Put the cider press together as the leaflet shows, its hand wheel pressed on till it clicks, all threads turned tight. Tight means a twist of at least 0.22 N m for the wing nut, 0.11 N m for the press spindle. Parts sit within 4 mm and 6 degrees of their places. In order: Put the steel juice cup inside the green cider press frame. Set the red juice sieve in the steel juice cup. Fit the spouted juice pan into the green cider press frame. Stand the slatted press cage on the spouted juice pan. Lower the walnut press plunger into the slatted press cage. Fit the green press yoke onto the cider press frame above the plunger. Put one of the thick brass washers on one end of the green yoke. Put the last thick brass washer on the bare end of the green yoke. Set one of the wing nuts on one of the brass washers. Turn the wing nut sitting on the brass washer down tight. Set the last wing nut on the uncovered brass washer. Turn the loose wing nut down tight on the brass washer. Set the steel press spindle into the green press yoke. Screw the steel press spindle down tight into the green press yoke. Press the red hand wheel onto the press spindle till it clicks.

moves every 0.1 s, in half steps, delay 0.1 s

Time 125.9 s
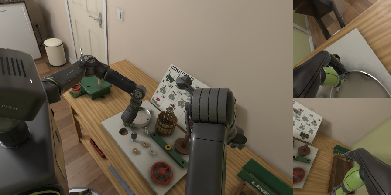C542 R554600315499600500590501543096t515488623i521606624m504606625r487607622l472604602e518589240 L496705416520596522565471570000t515458623i521446625m504445625r487449621l472447609e437628438

Lt507458471
hold
hold
L496474498501492499500e493482504
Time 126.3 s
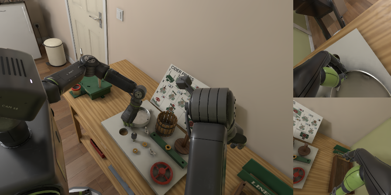C542 R554600315499600499590501543096t515488623i521606624m504606625r487607622l472604602e518589240 L496705416519596521565471570000t515458623i521446625m504445625r487450621l473448609e437628438

L490450498501482499500
L480434502501472499500
L467430502501464499500
L459434505501460499500
